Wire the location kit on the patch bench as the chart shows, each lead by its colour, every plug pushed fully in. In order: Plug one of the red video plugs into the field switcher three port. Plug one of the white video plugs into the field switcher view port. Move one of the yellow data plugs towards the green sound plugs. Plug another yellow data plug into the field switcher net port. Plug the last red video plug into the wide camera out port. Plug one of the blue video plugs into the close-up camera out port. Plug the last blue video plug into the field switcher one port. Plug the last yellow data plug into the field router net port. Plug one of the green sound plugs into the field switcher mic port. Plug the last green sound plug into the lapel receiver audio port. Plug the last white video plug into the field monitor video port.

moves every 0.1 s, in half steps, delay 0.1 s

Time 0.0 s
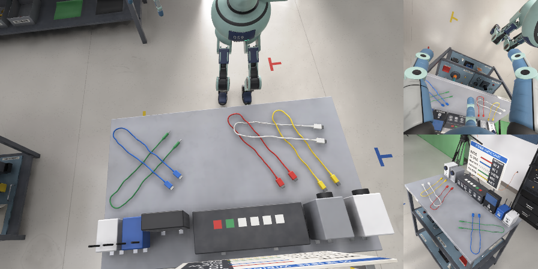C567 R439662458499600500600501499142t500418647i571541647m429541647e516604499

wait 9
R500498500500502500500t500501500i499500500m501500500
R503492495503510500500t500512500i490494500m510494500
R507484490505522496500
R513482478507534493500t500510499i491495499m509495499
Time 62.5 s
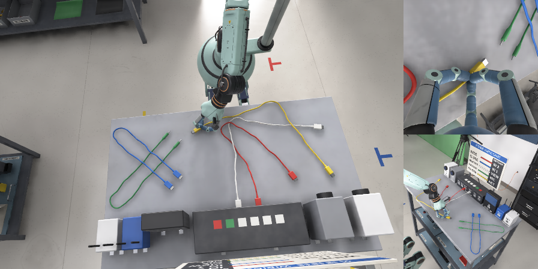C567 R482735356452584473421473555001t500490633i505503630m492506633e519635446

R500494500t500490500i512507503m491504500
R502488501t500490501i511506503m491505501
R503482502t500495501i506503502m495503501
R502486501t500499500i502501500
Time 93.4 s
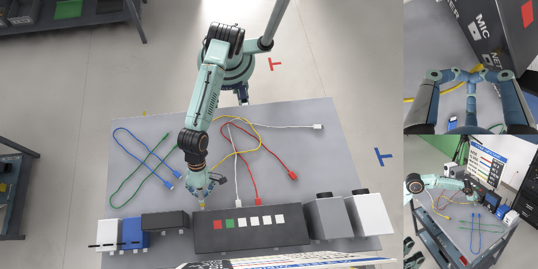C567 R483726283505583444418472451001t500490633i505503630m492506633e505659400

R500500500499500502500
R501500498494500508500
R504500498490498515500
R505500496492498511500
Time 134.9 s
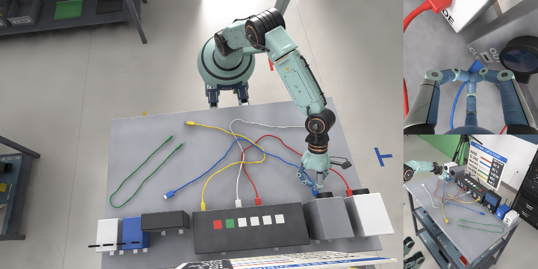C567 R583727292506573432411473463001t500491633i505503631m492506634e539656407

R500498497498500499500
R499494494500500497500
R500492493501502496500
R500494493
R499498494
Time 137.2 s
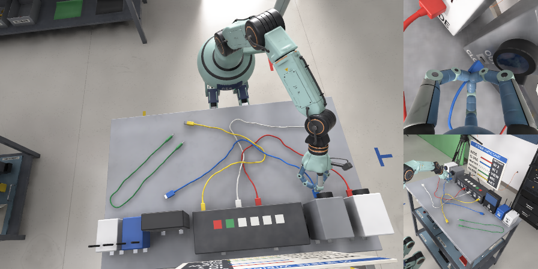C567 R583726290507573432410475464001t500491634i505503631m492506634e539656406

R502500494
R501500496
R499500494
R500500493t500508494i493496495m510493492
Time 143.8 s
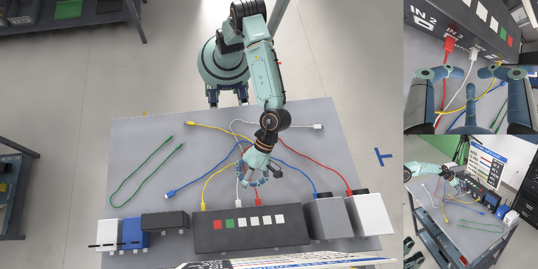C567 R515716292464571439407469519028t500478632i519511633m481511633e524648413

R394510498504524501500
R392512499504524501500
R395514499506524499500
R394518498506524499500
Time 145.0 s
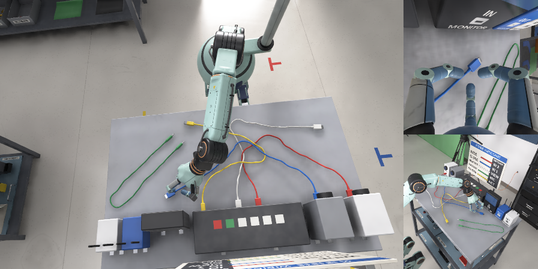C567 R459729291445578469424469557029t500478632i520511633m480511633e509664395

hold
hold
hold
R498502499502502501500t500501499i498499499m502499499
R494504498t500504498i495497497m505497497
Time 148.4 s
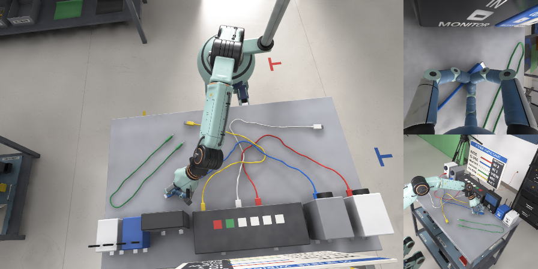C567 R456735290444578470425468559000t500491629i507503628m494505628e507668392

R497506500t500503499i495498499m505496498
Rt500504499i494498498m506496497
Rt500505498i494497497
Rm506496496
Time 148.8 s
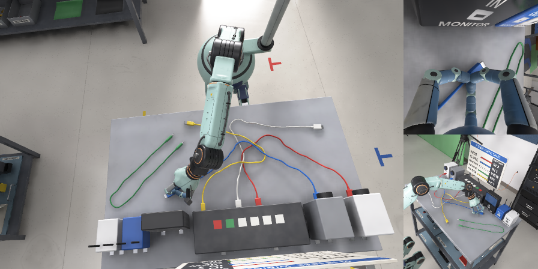C567 R456734290444577471425468558000t500492629i506503629m494504629e507668392

Ri493497496
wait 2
Ri494497496
R497506498t500499500i499500499m501499499
R496504499t500492502i506504502m493503502
R497502500t500489504i510507504m489505504
R500496500t500489504m488506504
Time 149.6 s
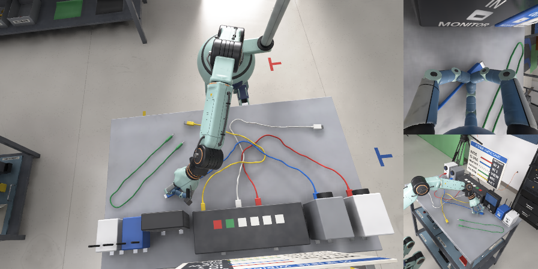C567 R455734290444578471425468558004t500488630i509504629m492505629e507668392

R500490500t500491503m490505504
Rt500494501m497502501
R500496500t500499500
Rt500502499
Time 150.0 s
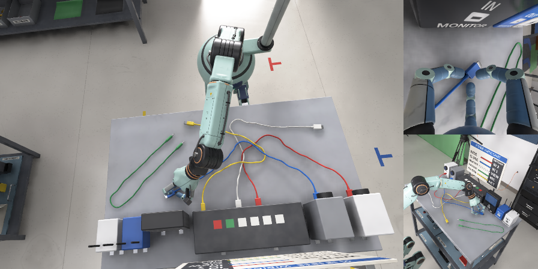C567 R455733290444578471425468558025t500478633i516510633m482510633e507668392

hold
Rm501499499
R503496502502500497500t500503499i497498498m504498498
R505494503506498492500t500501500i500499500m501500500
R505492503505498489500t500502499i497498498m503498498
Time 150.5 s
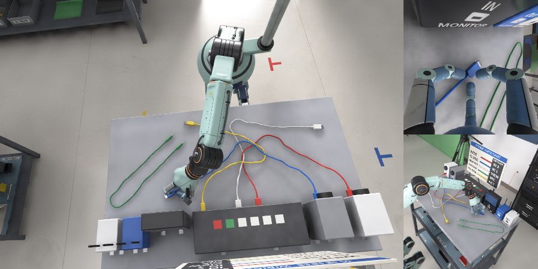C567 R456732290446580472424469557020t500481632i515509632m485509632e507668392

R503494502505498489500t500500501i501501501m500500501
R500498500i501501501
R495506497
R493506495
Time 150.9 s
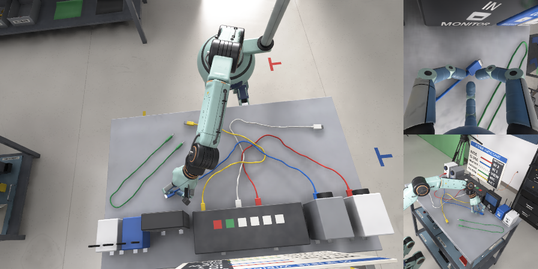C567 R456732291451583473422471556020t500481633i516509632m485509633e506669391

R492506497
R496506499
R498508499
hold
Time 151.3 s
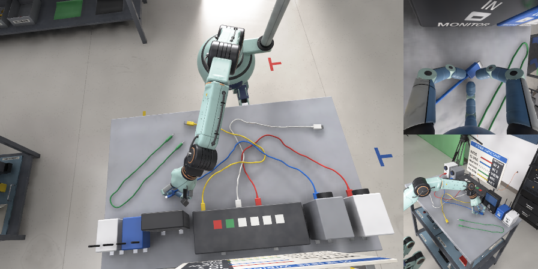C567 R455733290451583473422472556021t500481633i516509633m484509633e505670391

R500506500
R500506500
R500506500
R500506500
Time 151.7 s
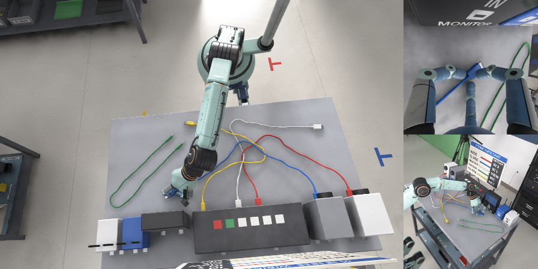C567 R455734290451583473422472556020t500482633i516509633m484509633e505670391

R500500500
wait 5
R500504500t500505500i496497500m504498500
R500506500
R499506502t500501499i498499499m502499499
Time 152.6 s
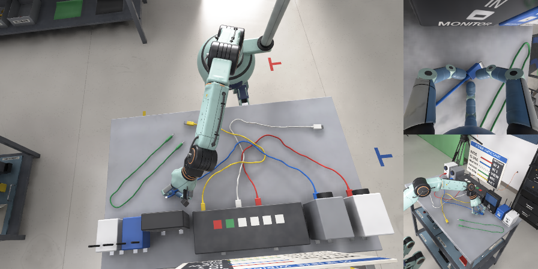C567 R455734290451583473422472556016t500484633i514508633m486508633e505670391

R497508500t500503498i495498497m505497497
Rt500506496i492496494m508495494
R500508500t500508496i490494493m511494493
Ri493496495m508495494
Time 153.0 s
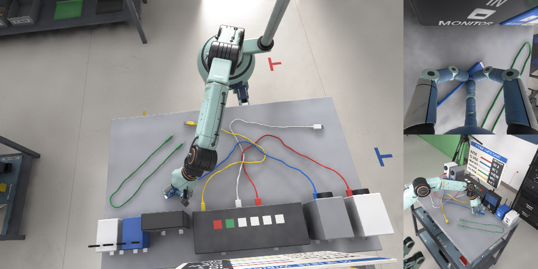C567 R455735290451583473422472556006t500488630i508505629m491506631e505670391

Rt500505498i495497498
Rt500505498m508494495
Rt500506497
Ri495497498m509494494
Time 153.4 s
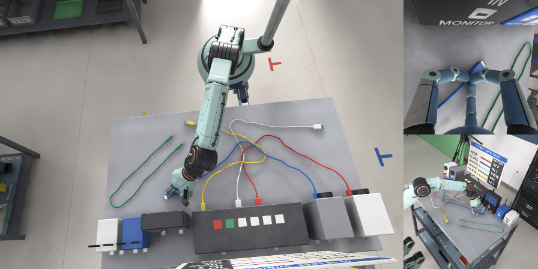C567 R455735290451583473422472556002t500490631i505503628m492506631e505670391

hold
hold
R503484502499494502500
R514464505496488502500
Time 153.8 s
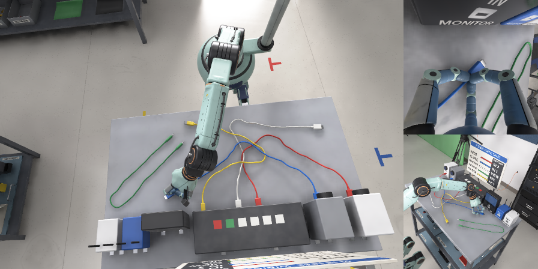C567 R456735290451583473422472556001t500490631i505503628m492506632e505669391

R540442513493480503500t500506497i496498498m508494494
R564432521492474504500t500505497i497499499m506495495
R580436525489472505500t500506497m507495495
R592448526490472503500t500507496i495498497m509494493
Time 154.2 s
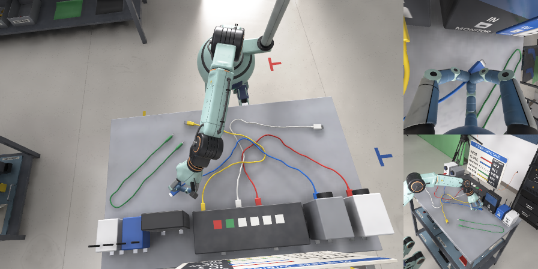C567 R466722293454579461415472544001t500490632i505503629m492506632e511655404

R599460527493472503500i494497496
R601468523494472501500t500508495m510493492
R605478521494472498500i493496496
R606486520496472499500
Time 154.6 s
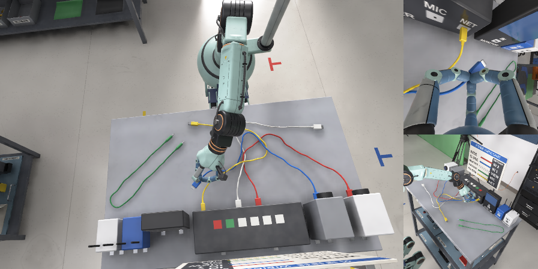C567 R487714298462576447408473527001t500491632i505503629m492506632e518646417

R608492518497472500500
R606498514498472499500
R605506511501470498500m511492491
R607512508501470498500
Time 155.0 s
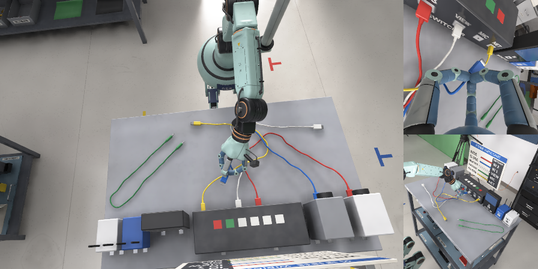C567 R511712302474574438404473508001t500491632i505503630m492506633e521642424

R608518504504470498500
R604524498506470499500
R603532493507470500500
R600536488507470500500
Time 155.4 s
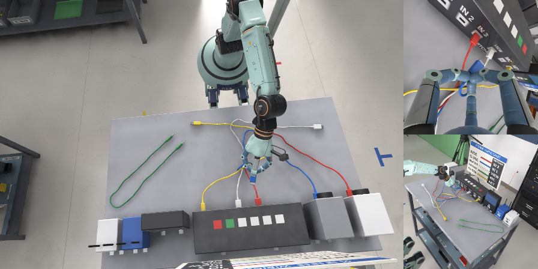C567 R538718302489577437406472482001t500491633i505503630m492506633e524644422

R591536479506470502500
R577536471508470503500
R554530465506474502500
R531522463504482501500
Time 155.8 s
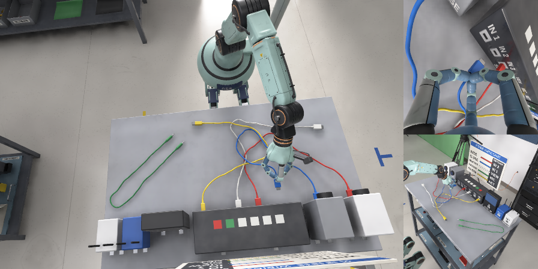C567 R554725297499580440411471463001t500491633i505503630m492506633e529649413

R514510470503490500500
R503504478t500506496i496498497m508494494
R500502486
R500500490
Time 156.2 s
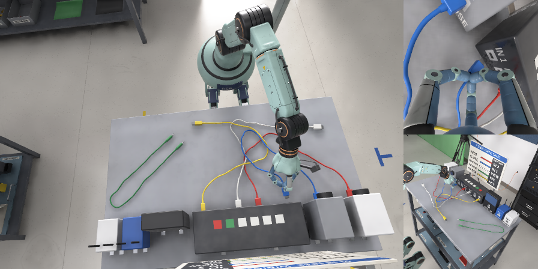C567 R557727291503581441414472457001t500490633i505503630m492506633e530653408

hold
R498500499
hold
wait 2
R500498497498504496500
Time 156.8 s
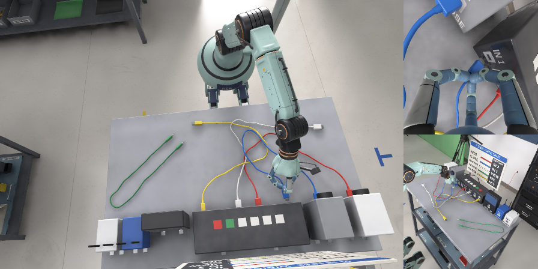C567 R557727290503581441414472457001t500490633i505503630m492506633e530653407

R501496496497508490500
R499494494497510490500
R499494494497510490500
hold
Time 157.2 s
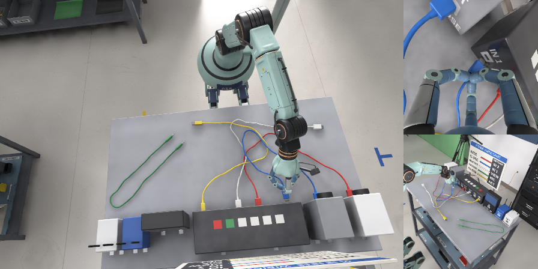C567 R557726289504579439410476463001t500490633i505503630m492506633e530653407

R501500498
hold
hold
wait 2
R501498496
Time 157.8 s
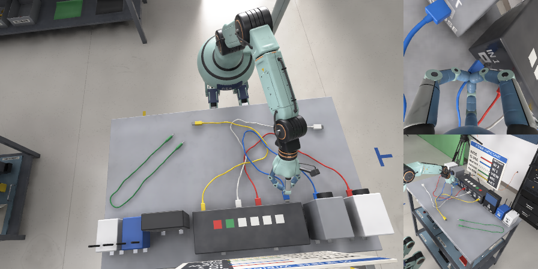C567 R557726289505579439409478464001t500490633i505503630m492506633e530653407

R502498494
R502500494
R502500494
R499498494
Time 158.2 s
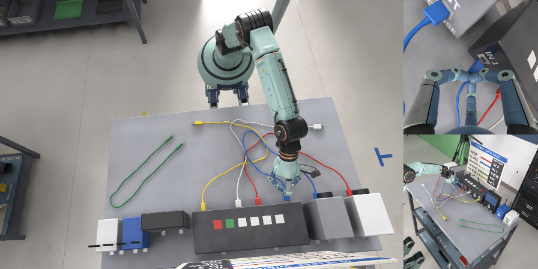C567 R557726288505579439409478464001t500490633i505503630m492506633e530654406

R499498494
R501500496
R502500494
R500500493t500507496i495497497m508493493
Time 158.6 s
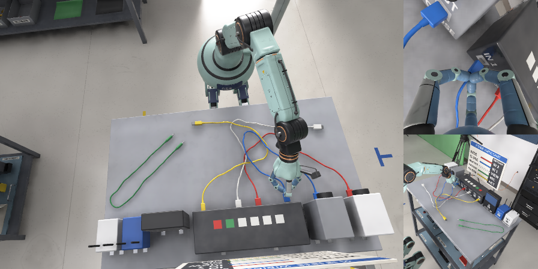C567 R557726287505579439409478464001t500490633i505503630m492506633e530655406

R500500493t500507495i494497496m509493492
R501500491t500508494i493496495m511492491
R500502500t500509494
Ri493496495
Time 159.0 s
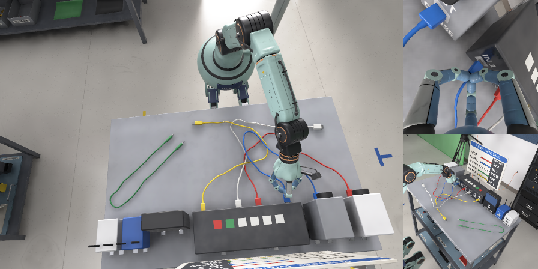C567 R557726286505579439409478464001t500490633i505503630m492506633e530655405

hold
R500498500
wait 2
R501500496t500507496i495497497m509493493
R500500493497500500500
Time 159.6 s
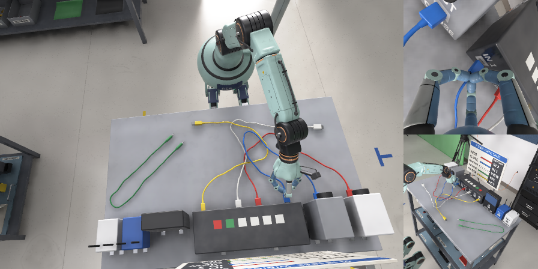C567 R557726286505579439409478464001t500491633i505503630m492506633e530655405

R501500491t500507495i494497496
R501500488497500500500t500509494i493496495m511492491
R500500486t500510493i492496494m512492490
R500502486496500499500i492495494m513492490
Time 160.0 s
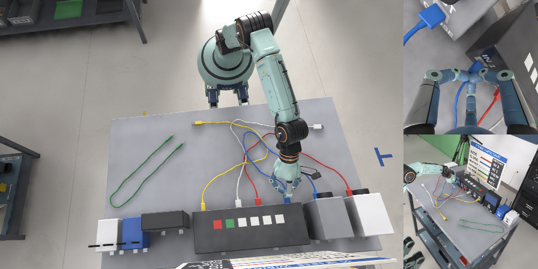C567 R557725286504578438409477465001t500490633i505503630m492506633e530655405

R500502486
R500502486
R502502484
R501502481
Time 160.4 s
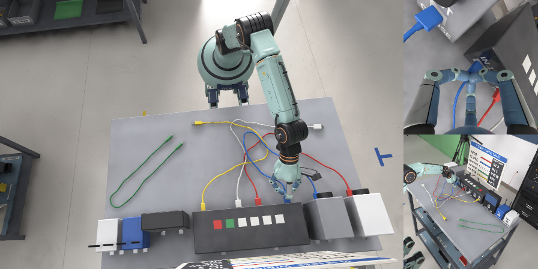C567 R557725285505577437409477465001t500490633i504502630m491505633e530656404

hold
R502500484
R500500490
R500500497
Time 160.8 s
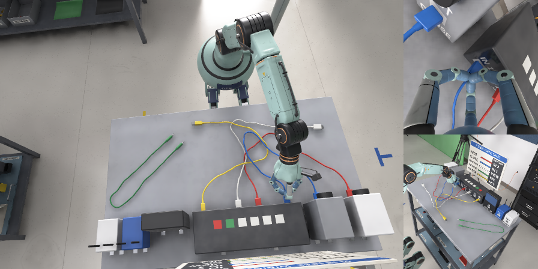C567 R557725284505577437409477465001t500490633i504502630m492505633e530656405

R500500497
R500500497
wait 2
R500500500t500509494i494497495m511493491
R499500504t500504496i499500498m505496494
R500500507t500495499i508505501m496502498
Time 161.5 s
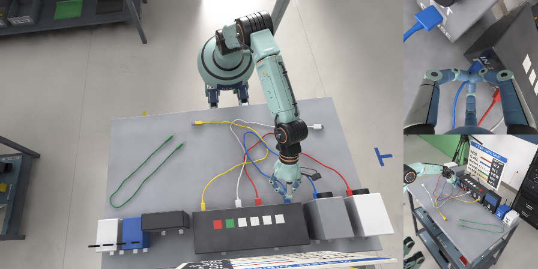C567 R557725285505577436409477465001t500490633i505503630m492506633e530655405

R501498508i508505502m495502499
R502492511t500490501i510506503m491504500
R500486514502502501500t500494501m494503501
R490476527503512500500t500496500m496502501
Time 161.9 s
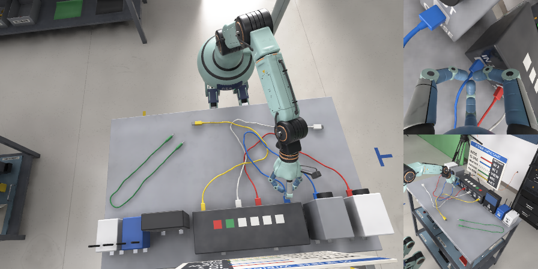C567 R557724287504577436409476465017t500483633i514508632m486508632e530653407

R481470543504524501500i503502500m498501500
R463468562506534502500t500499500
R447470578508540503500t500498500i502501500m498501500
R436476582508542503500
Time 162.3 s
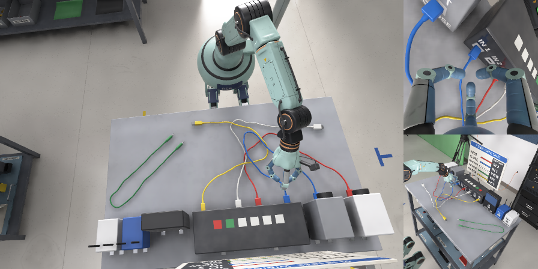C567 R551718298492579439404477483023t500480633i517510632m483510632e528646417

R432482582509544501500i501501500
R429488582507544500500
R428492584507542500500t500499500i501501500m499501500
R427498581509542501500
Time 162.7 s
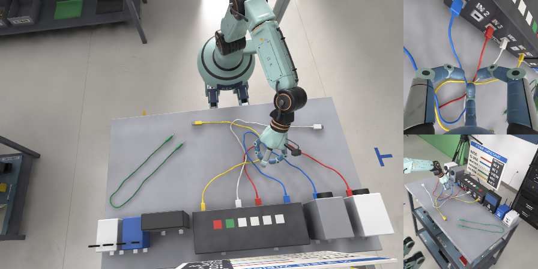C567 R536715316475582448403478512026t500479633i518511633m482510633e523640429

R426502580509542501500t500498500i501500500m498501500
R425506577507542500500t500499500i501500500
R424510579507544497500m499500500
R424514579507544497500
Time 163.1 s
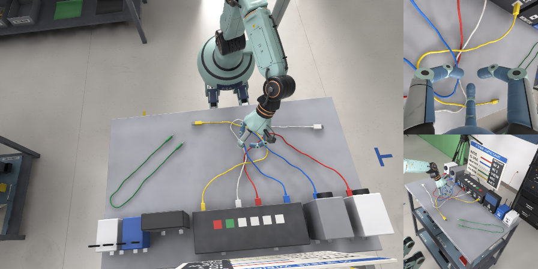C567 R519716333461584462411477540029t500477633i519511633m480511633e520637438

R425518577507544500500
R425524574507544500500
R426528570507544497500
R429534565505544496500
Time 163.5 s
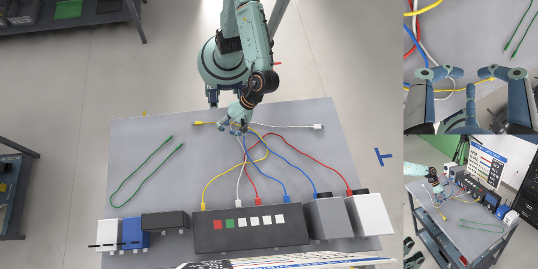C567 R503720350453586479428477565029t500477633i519511633m480511633e519635444

R436538555504542498500
R449538537506536499500
R464532519503526500500
R481518509503514500500
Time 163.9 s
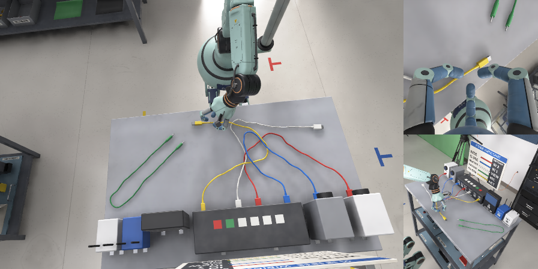C567 R490728361452587495448476582029t500477633i519511633m480511633e519636441

R495506504
R500500500500502500500
hold
hold
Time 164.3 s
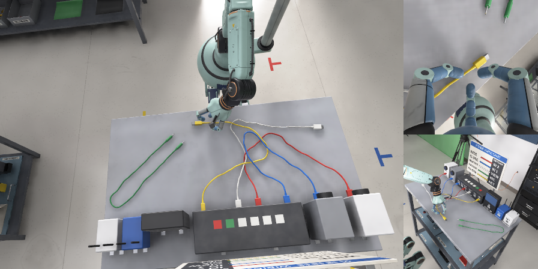C567 R488729361452588498452476584029t500477633i519511633m480511633e519636440

hold
R499502502t500501499i498499499m502499499
R494504501t500504498i495497497m505497497
R491506499t500501499i498499499m502499499
R490506500500502500500t500504499i495497498m504498498
